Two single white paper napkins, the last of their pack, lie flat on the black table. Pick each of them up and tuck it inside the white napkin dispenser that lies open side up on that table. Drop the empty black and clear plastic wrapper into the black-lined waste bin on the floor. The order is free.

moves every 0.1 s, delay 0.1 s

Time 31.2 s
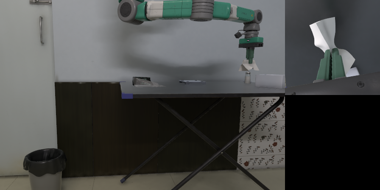C507 R645495550500600500451500587002e569435510

B528506513
B541508518
B550509522
B556510526
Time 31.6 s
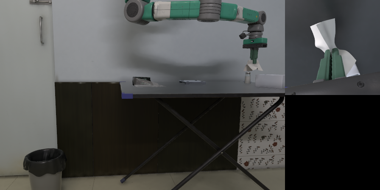C507 R659495558500600500447500585002e587435516

B559509527
B559507527
B556506525
B548505522
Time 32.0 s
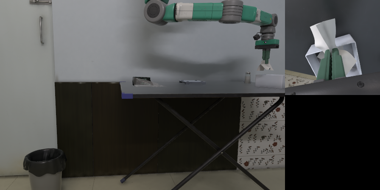C507 R684494573500600500440500580002e616435525

B538503517
B525501511
B511500505
hold
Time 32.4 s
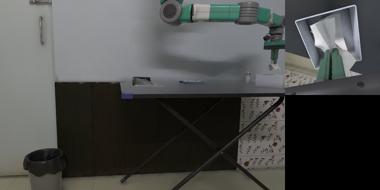C507 R699494582500600500436500577002e629435529

hold
hold
hold
hold
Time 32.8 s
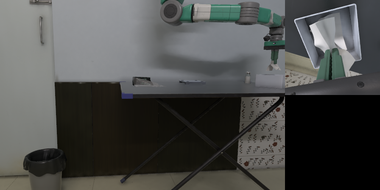C507 R698494582500600500436500577002e629435529

hold
hold
R500507501
R501516501
R501525501500499500500
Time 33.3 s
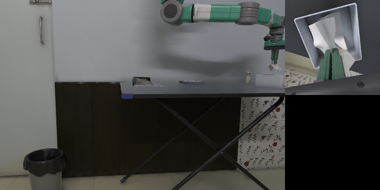C507 R698497582500600500436500577002e629437530

R501532501
R500537501
R500537501e499516505
R500535500e500515506
